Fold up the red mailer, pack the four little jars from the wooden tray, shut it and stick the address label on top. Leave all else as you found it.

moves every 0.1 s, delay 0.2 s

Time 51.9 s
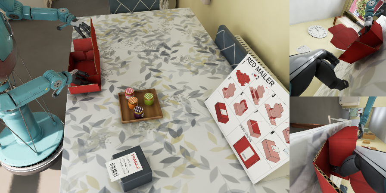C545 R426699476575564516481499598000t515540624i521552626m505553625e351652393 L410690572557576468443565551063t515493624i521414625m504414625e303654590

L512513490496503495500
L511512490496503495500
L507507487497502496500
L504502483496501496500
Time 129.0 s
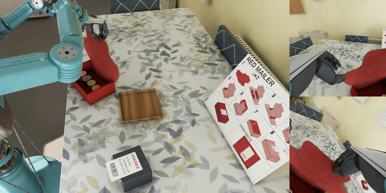C545 R448637481507600505578491562001t515538625i521554626m504553626e440604392 L413650523545577454429500430027t515475624i521432625m504432625e311642503

R499501499502500498500t503526488i499484492m501491496
R495501496509500488500m500491495
R490503492517500478500i498483492m500490495e508514481
R486505489521500474500i495484492e506519480
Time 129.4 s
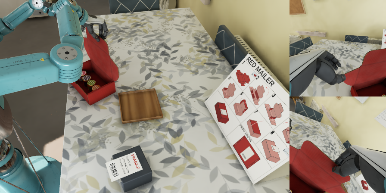C545 R448638481508599506578490562000t515540624i522552625m505553625e440605392 L413650523545577454429500430027t515475624i521432625m504432625e311642503

R485507488522500473500e501523484
R486510489522500473500e497526488 L500500500
R488513490521500474500e493527493
R489517491518500478500e491525496
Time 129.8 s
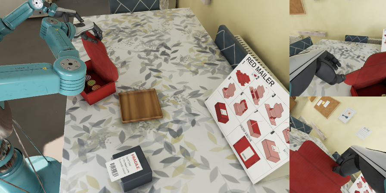C545 R444638478541585532567448553000t515541623i519553625m503553626e442612384 L413650523545576454429500430027t515475624i521432625m504432625e311642503

R492520493514500482500t504521491i501480491m501488494e490523499
R498523498510500487500e490519501
R504524502506500491500e491515503
R508524505504500494500e492512504
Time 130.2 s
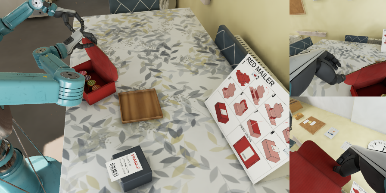C545 R440641475564556552544417534000t514543623i519554626m503554626e439622382 L413650523545577454429500430027t515475624i521432625m504432625e311642503

R508523506503501496500t503516494i500486494m502491496
R505519505500501500500t501507498i500496499m501498499
R500516503497500503500t500502499i500501500m500501500
R498519501t500502499i500502500m500502500
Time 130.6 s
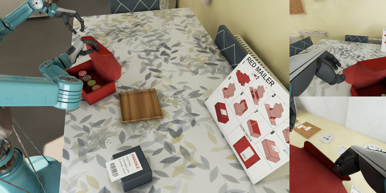C545 R442648477570544556535410527000t514540624i519552625m502553625e436627383 L413650523545577454429500430027t515475624i521432625m504432625e311642503

R497524499t500503499m500499500
R496524498497500503500t500503498i500499499m500497499
R497522498496500505500t500501498i500500499m500498498
R499519499497500505500t501495498i501507499m501502496e497503501
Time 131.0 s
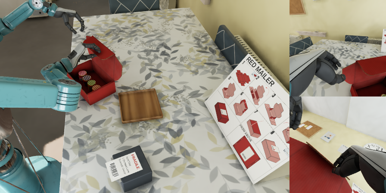C545 R441655477569546555536411528008t514536625i519558626m501561627e433630384 L413650523545577454429500430027t515475624i521432625m504432625e311642503

R501516501498500503500t501487499i502514499m501507496
R502513502t501488501i502511500m503509497
R502511501i501507500m503507498
R498506498i501502500m504503499
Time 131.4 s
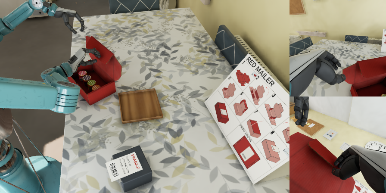C545 R440662476567551554540414531018t514532623i519564625m501566625e432632384 L413650523545577454429500430027t515475624i521432625m504432625e311642503

R492501493m501499501
R483498486i501498500m500497502
R476496480499500501500i501497500e502503493
R477495474497500503500e505500489
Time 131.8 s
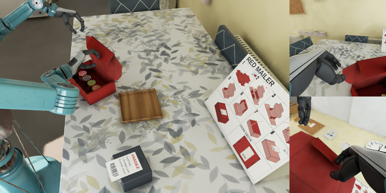C545 R439664475567551554540414532033t515525624i521573625m505572624e431633383 L413650523545577454429500430027t515475624i521432625m504432625e311642503

R485493471494501507500i500499500m500497500e510497484
R500491467489501513500e519489474
R514488465484500519500m500499500e526479465
R523487464481500523500m500501500e528470458
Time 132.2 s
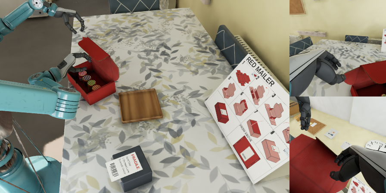C545 R430662465564557552545418535030t515524624i522570625m504569625e434634378 L413650523545576454429500430027t515475624i521432625m504432625e311642503

R527488464480500525500m500501500e525465456
R529488465481500525500e521462456
R529489468483500526500t500501500i500499500m500499500e516463457
R531490477491499526500t501503500i500498500e509468458
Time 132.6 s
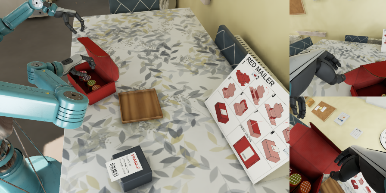C545 R437658449541585533566447553030t515524624i521570625m504569625e445622361 L413650523545576454429500430027t515475624i521432625m504432625e311642503

R533490487500499526500t500501500i500499500
R536490499510500526500t500504500i500498500m500499500
R538490508517501526500t500499500i499500500
R538492512520502524500
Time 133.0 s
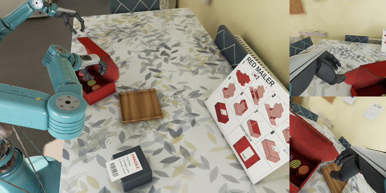C545 R449654438506598521578482559027t515526624i521568625m504568625e449609343 L413650523545576454429500430027t515475624i521432625m504432625e311642503

R537493513520502522500i500501500
R531498515516502518500m500501500
R524501517511501512500
R514504515506501506500
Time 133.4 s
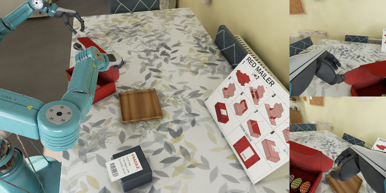C545 R464649444474585545583496555027t515526624i521568625m504568625e448607335 L413650523545577454429500430027t515475624i521432625m504432625e311642503

R507504510
R502503505
hold
hold
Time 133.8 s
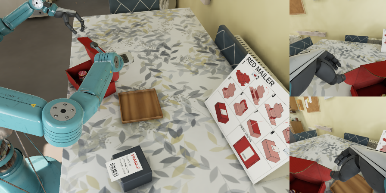C545 R471650450465576554584500554028t515525624i521569625m504569625e448609340 L413650523545577454429500430027t515475624i521432625m504432625e311642503

hold
R495510506t500502500i500499500m500499500 L504506496
R491519512t501506499i500496499m500498499e500507511 L507512492t500499500i500501500m500501500
R489523515499500500500t500501500i500499500m500499500 L509516490t500496499
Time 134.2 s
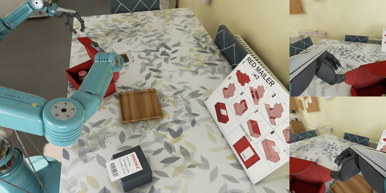C545 R471650450466576555584500554028t515525624i521569625m504569625e448610340 L413650523545577454429500430027t515475624i521432625m504432625e311642503

R490520514t500507498i500495499m500497499 L509515490t500498500
R494514508t500499501i500500501m500499501 L509515490t500497500
R498506502500502500500t500502501i500497501m500496501 L508514491t500493498i500504499m500502499
R496501499501510501500i500497500m500496500 L506508494t500497500i500504500m500505500
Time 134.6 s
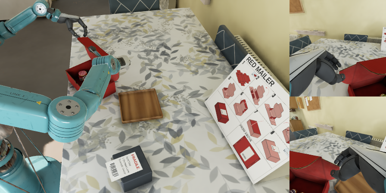C545 R466659456465577554584500554020t515530623i521565625m504566625e448614346 L417657519545577454429500430024t516472624i521433625m504433625e313645501

R493500496503519501500t500504500i500494500m500495500 L502503497500499500500t500497500
R488501494504526501500t500505500i500494500m500494500 L497501497499490499500i500502501
R485501493505529501500t500505500m499500500 L494501494498480498500t500498500i500503500m500504500
R482500494506528501500t500504500i500494500m500501500 L492501490498474497500t500498500i500504500m500505500
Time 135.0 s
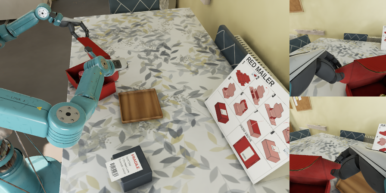C545 R464660455475575561593500537015t515532624i521561625m504562626e446618345 L419660517546576455431500428016t515468624i521436625m504437625e314646499

R480501496507525501500t500505500i500494500e486526510 L490500487498472495500t500497500i500505500
R477503498507523500500t500505500i500494500e485526515 L490501484498473494500i500504500m500505500
R475504499507521499500t500505500i500494499m500499499e483527519 L491502482498475494500t499497500i500505500m500501500
R474506501507517499500t500505500i500497499 L492503479498477494500t500502500i500505500m500500499e502519457
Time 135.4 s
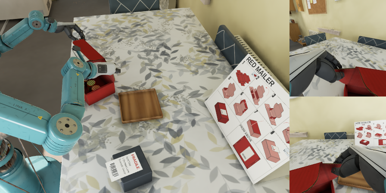C545 R458660454501569573600500499007t516537625i521555626m504564626e440631346 L416660513564572474462500408010t516466624i521441625m504441625e311655488

R474508502507512499500t501509497i499492497m500494498 L494504476498479493500i500505500e499513465
R473511503506508499500t503520491i498484493m500488496 L495506474499483493500i500505500m500502499e494509474
R473514503505506499500t506529484i497477488m501483493 L496508474500488493500t501492498i500504498m500506498e492506480
R476517499 L497510474500492494500t503479493i499511494m501511496e491505485
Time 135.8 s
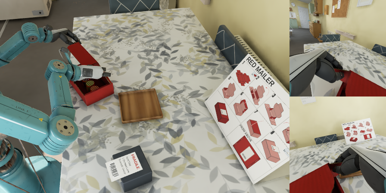C545 R449662453520561577597500476003t513542624i521553626m504566626e433641352 L413661505576564495494500400010t514467624i521446625m504438626e310663471

R478521495i497477488m501483493 L498513473499494495500t505470487i498517490m501517492e490503489
R478528493t506526486i497477489m500484494 L497517473499497497500t507474487m501517492e488502493
R478536493499498503500 L495523475t508478489e486502492
R479544496t507523487 L493531480t510481490e484503489
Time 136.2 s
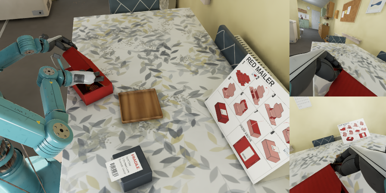C545 R443666451527556579595498470000t512547622i523553626m506567626e428646353 L410663497582557506506501400000t509455620i522451623m505434627e305665465

R483549497496497505500t506517492i497482492m497485495 L493537483t510483491i497513493e484503487
R503500502500500500500t504505498i500495498m498493498 L506495504500500500500t512483492m498523492e505500503
Rt505497502i500506502m496496500 Li499503498
Rt505497502i500507503m498497500
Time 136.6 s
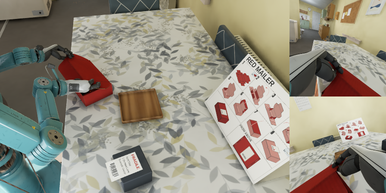C545 R438673447528553580595495470000t506552619i523546624m512574628e424649349 L405671492583555507506503400000t501449616i520462618m509429628e297665462

Rm499499500 Lt515483493i499504498m498520492
Ri500501500
Rt504501500 L500502501
Rt505501500m498498499
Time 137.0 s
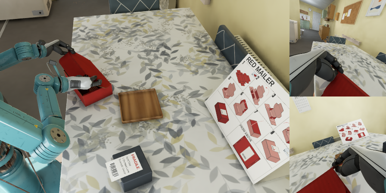C545 R440669448529552580595496469000t508547621i523553627m508571628e425648350 L408666494583555507507503400000t502451618i521461619m506435628e301665464

Rt505502500m498497499
Rt506503500i500503500 Lt514482492i499505498m500517493
R501503499498498498500t507499500i500507499m499501499 L499503502503503501500t513485494i499503499m500516493
R503505496495494492500t507500500i500509500m498499499 L498505504509508501500t511495500i500494503m499515495
R505505495493491488500t508497499i500512497m499504499 L496507507513511502500t507511505i501481506m499505497
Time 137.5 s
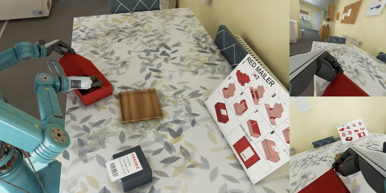C545 R440669449528552580595496469000t508547621i522551626m508571627e425648350 L408666495583555507507503400000t501451618i520461619m505435628e301665464

R505504495493490487500t508490501i500513499m497503499 L495508510514512502500t512517506i501478506m499501498
R506504495494491487500t507488501i499506500m497503498 L495508510515512502500t513517504i500480503m499499497
R505504495494491487500t506487501i499501501m497500498 L495508509515512502500t512513502i500490501m499498498
R504503495494490487500t500493502i499498501m499493499 L496507508515512502500t507507501m499499498
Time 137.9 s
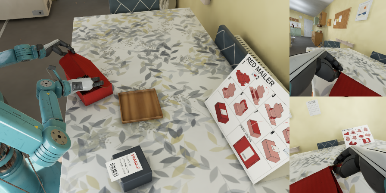C545 R442671447527555579596480481013t515540622i522563624m506574626e427646346 L407667497583555505493519402004t506461622i521446625m505438626e294663471

R504503495494490487500t497497501i500501500m500495500 L496506508514512501500t501500500m499500499
R504504495494491487500t497510499i500496499m501498500e508489491 L496506507514512501500t498497500e486489517
R504504495494491487500t500523493i499487496m500497499 L495506507514512501500m499501500e488489516
R505503495494491487500t502531487i499481493m500493497 L496506508514511501500e489490512
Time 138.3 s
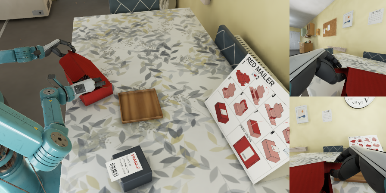C545 R444672445527556578592461496023t518529624i521564625m504570625e430642341 L405670500583556502476539411022t518473625i521436625m504435624e287659478

R504503495494491487500t502523490i499485494 L496506508514511501500i500501500m500499500
R504502496495493491500t501517492i499486494m500494498 L497504506511509501500t500495500i500505500
R504501497497497496500i499484493 L499501503m501499501
R504500499t502518491i499483493m500496499 L502498502t500495500i500506500
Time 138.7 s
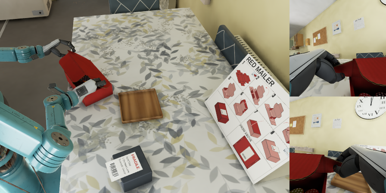C545 R445673443528557577582444512001t517546620i521558623m504565623e433638337 L403673503582557501461556427019t515470624i521436625m503435625e282654484

R503500500i500482493 L502497502t500495500i500506500m500499501
R503500500t502519490m500496499 L501498503t500496500i500506500
R503500500i500481492m500495499 L501499502t500496500i500506500
R503500500t502520490 L501499502t500495500i500505500
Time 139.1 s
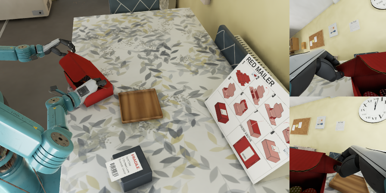C545 R446673442528558576579441516000t516546620i520558624m504563623e434637336 L403673504582558500458559431011t515464625i521443626m504434626e282654485

Li500502500
L501500500t500494498i499506498m500503499
Rt502521489i497480491m501495498 Lt502482492i498515493m501507497
Lt504470485i498521490m501511496
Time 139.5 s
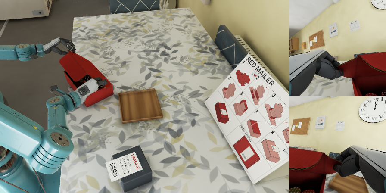C545 R447672442528558576579441516000t518546621i523557624m504563623e434636336 L403672505582558500458559431006t516461625i522447627m504433626e282653486

Lt505467482i498521489m501510496
Lt505467483i499522489m500507498
Li498525487
Lt505470485
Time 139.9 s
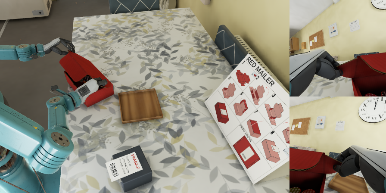C545 R447672442528558576579441516000t517546621i522557624m505563623e434636336 L404672505582558500458559431000t515458624i521448626m505443622e282653486

R501500500501496501500t501515493i498485494m500496499 L500500499499496500500t503478490i498518492m500503499
R505499501503480506500t500505499i499496499m500499500 L501500494495479500500t501493498i499505498m500501500
R508499501505469511500t500499500i500501500m500501500 L501499490489467500500t500501500i499499500m500499500
R507499500505482516500t501499500i501501500m500502500 L503497491484479499500t500501500i498498500m500498500
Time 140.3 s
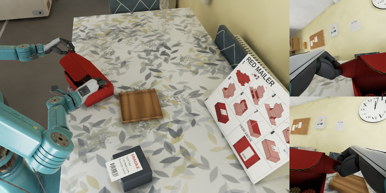C545 R447672442526558577579441517000t517546621i521557624m505562623e434636336 L404672505582558502460559430000t515458624i522448626m504443623e282654485

R504498503503501519500t501498499i501501499m500503500 L506495498481496497500t501502500i500498500e508501503
R502495508503511520500t500498499i501501499m500503500 L508493505480505495500t501502500i500498500m500498500
R503494509504513521500t499491501i500504500m500506501e496511506 L510493505479508495500t501508500i500492500m500494500
R506495508504513521500t499488503i500506501m500506502e492516506 L511494504479508495500t501513500i500486500m500487501
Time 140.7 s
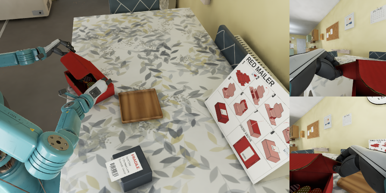C545 R449671443496554584584456532003t517544621i521560625m505564623e437629329 L405671503580558513483542411002t514460624i521446626m504440623e289661474

R507497509503513520500t498488503i499505501e491516507 L512496504480507495500t501511500i500489499m500485501
R508498510503512518500t499491502e492514510 L513498505482507495500t500506500i500494499m500487501
R509499509503510515500t499494501m499499500e494512510 L513500505485506496500m500497501
R508501507502507511500m499497500e497508509 L511502504489504498500m500504501
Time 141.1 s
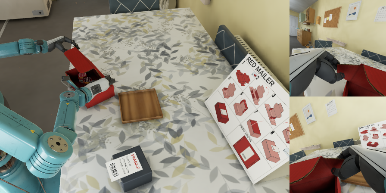C545 R451669447497548588598483513019t516534623i522566625m505571625e435634332 L409669504584552487475515404024t515471624i521434626m504429624e290656484

R507502505501504507500m500496500 L509502502493502499500m500507500
R504501503500502503500 L505501501497501499500m500507500
R501500501500501501500m500498500 Lm500506500
hold
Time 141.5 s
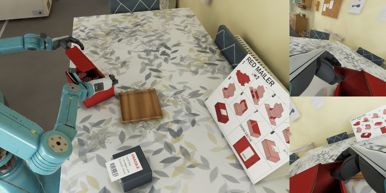C545 R455669450498545589600501502024t515528624i521566625m504568625e433637336 L414669505585545473470500405027t515472624i521433625m504427625e294653490

hold
R499500496501500499500t500502500i500497500m500497500 L499501497t500498500i500503500m500502500
R499501492t500504500i500496500m500495500e494504491 L498502494t500497500i500505500m500505500
R499501490501500499500i500496500e492505489 L498503493t500497500
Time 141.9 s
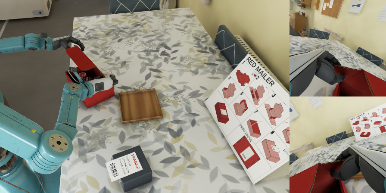C545 R455669450499545589600502501024t515528624i521566625m504567625e433638336 L415669505585544472469499405024t515473624i521433625m504433625e294653490

R499501491501501499500t500504500i500495500m500495500e492505491 L498503493500500499500t500497500i500505500m500505500
R500501494500502499500t500503500i500496500m500495500e494504495 L499502495500499499500t500497500i500505500m500499500
R500501497500502500500t500504500i500495500m500495500e497503499 L500501497500498500500t500497500i500505500
R499501499500503500500t500499500i500495500m500500499 L500500498500497500500t500497501i500505500
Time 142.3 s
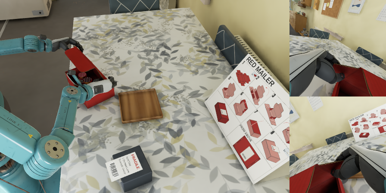C545 R455669447500543590600500500015t515531624i521562625m504562625e430639333 L414670503585544472469500405017t515469624i521438625m504437625e293655488

R498501499500505500500i500495500m500501500 L499500498500495500500t500497500i500505500
R497501499500508500500i500495500 L499501497500492500500t500496500i500505500
R495501500500511500500i500495500 L498502496500490500500t500495500i500506500
R494502500500513500500t501507499i500497499m500497499 L498502494500487500500
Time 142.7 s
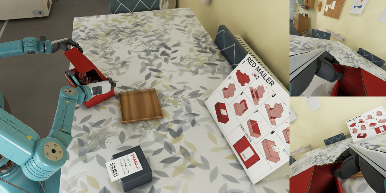C545 R454670446504544590600500495012t515531625i521556625m504560625e429641333 L414670502587544476474500403011t515466625i521444626m504435626e293657484

R493503501500515500500t502518494i499491495m500493497 L498503493500484500500t501495498i500504498m500504499
R492502501500517500500t503529489i499485492m501489495e485518522 L499503493500483500500t502484493i499511494m500509497e515513461
R493502502500517500500t504530486i499484491m501486493 L499502493500483500500t504473487i498518490m500513495e515508470
R493501503500515500500m501485493 L500501493500485500500t505471485i498519489m500513494e514504480
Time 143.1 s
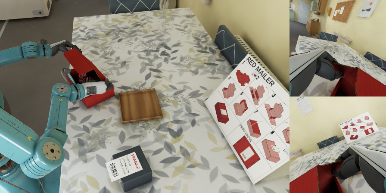C545 R453670446520544588597500477007t515534624i521550624m504561626e424648338 L413671500590544493492500400006t515463625i521448626m504434626e297663470

R493502502500513500500t505526488m500484493 L500501492500487500500t505472486i498519490m500513494e513502488
R493502502500510501500i498485492 L501501492500490500500t506474487m501513494e511502492
R492503504500507501500t507524489i499484491 L501502492500493500500e510501493
R491503506500505501500i499483491 L502502491499495501500e508500496
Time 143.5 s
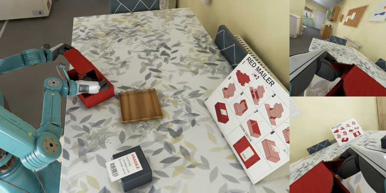C545 R451671446540543581590499456000t513539622i520549623m505560626e417654348 L413671498589544513514500401001t513459622i521450624m504436625e303665461

R490503507 L503502490499497501500e507500499
R489504508500500501500 L505503489t506477489i498522489e505500501
R490504508t506521490i498480489m501485492 L505504489i498524487e503500502
R490504508t505523489i498482491m501487494 L505504490499502500500e502500502
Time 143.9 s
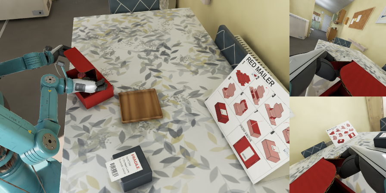C545 R449671446547543577585500448000t514541622i521551624m504560626e414656352 L412671497587544521523500403000t514456622i521447625m505437625e306665460

L505503491t504478488i497523488m500511496
hold
hold
R492502509500500501500 L506502490499499500500e507500496
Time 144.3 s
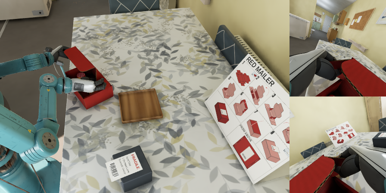C545 R448671447548543576585499447000t515544621i522553625m505561626e413657353 L412671496587544523525501403000t515455621i522446626m505437624e306665461

R489501511500503501500 L506501488499496500500e511500495
R488501511500503501500 L506501487498496500500e512499495
R489501510500502501500 L506501488499498500500e510499497
R494500507500501501500t502522488i497478489m499492496 Lt503478488m500506498e506499499
